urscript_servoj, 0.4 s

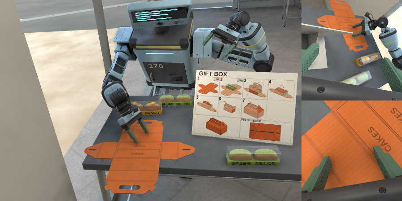R joints 95 0 -42 56 -123 81 -37, 670 32 17, 15 50 -85, 96 -28 1, 75. L joints 38 71 58 140 -69 86 42, 342 330 332, 72 -49 -50, -35 -87 35, 110. Torso joints 329. Base. Camera 1584 437 732, -83 -31 -47, -30 95 -9
servoj([1.6600, -0.0015, -0.7382, 0.9760, -2.1417, 1.4205, -0.6380]) # right
rq_move(81) # right
servoj([0.6587, 1.2381, 1.0143, 2.4447, -1.2046, 1.5084, 0.7244]) # left
rq_move(0) # left
set_torso([0.329])
set_base([0.000, 0.000, 0.0000])

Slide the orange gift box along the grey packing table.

servoj([1.6244, -0.0880, -0.7643, 1.0295, -2.2350, 1.4029, -0.4888]) # right
servoj([0.6580, 1.2382, 1.0131, 2.4441, -1.2055, 1.5075, 0.7237]) # left
